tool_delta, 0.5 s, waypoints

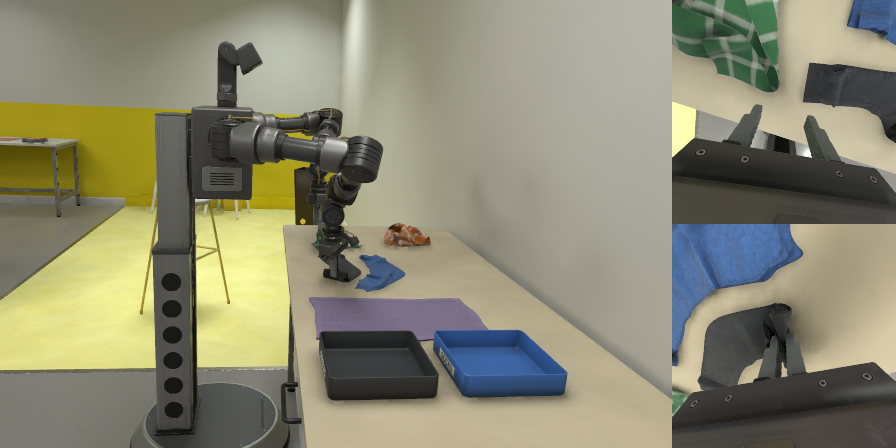R 22 537 1681, 9 98 18, -46 21 -86, 8. L -45 448 1986, 0 100 0, 27 0 -96, 60. Base. Camera 1385, 1 22 98, 100 -5 0

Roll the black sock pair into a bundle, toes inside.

R500476484461501500496 L500500500 B500500500
